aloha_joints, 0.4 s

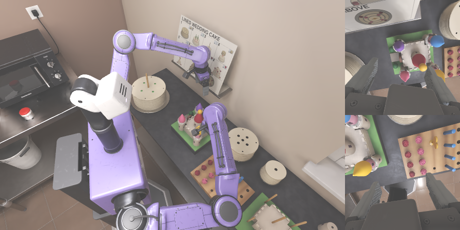R joints 87 15 107 95 -47 -132 108, 463 18 285, 7 2 -100, 31 -95 0, 89. L joints 162 30 16 98 -16 -78 42, 523 299 353, 14 0 -99, 1 -100 0, 94. Torso joints 765. Base. Camera 169 -377 1073, 16 59 -79, 96 -28 -2
[2.821, 0.530, 0.274, 1.710, -0.273, -1.358, 0.726, 1.00, 1.527, 0.266, 1.873, 1.654, -0.814, -2.311, 1.889, 0.95, 0.765, 0.000, 0.000, 0.000]

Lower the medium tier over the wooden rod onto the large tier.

[2.706, 0.503, 0.375, 1.628, -0.275, -1.381, 0.587, 1.00, 1.414, 0.267, 1.950, 1.585, -0.955, -2.339, 1.606, 0.95, 0.765, 0.000, 0.000, 0.000]
